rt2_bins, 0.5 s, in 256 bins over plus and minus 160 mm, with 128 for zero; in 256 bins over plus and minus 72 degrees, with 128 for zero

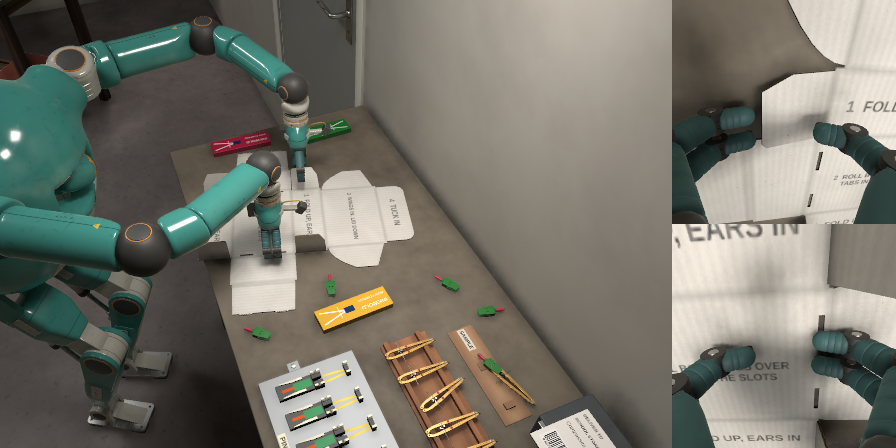R 568 -1 -2, -1 2 -100, 19 -98 -2, 45, tips 0 -32 129, 12 30 130, -12 30 130. L 600 232 15, 3 -14 -99, 20 -97 14, 46, tips 0 32 129, 12 -31 131, -12 -31 131. Base. Camera 805 -866 986, -7 69 -72, 100 9 -1

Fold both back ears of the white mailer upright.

0 128 128 128 128 128 128 155 128 128 128 128 129 129 128 128 128 129 125 117 128 129 127 162 128 128 128 128 128 128 128 128 128 128 128 128
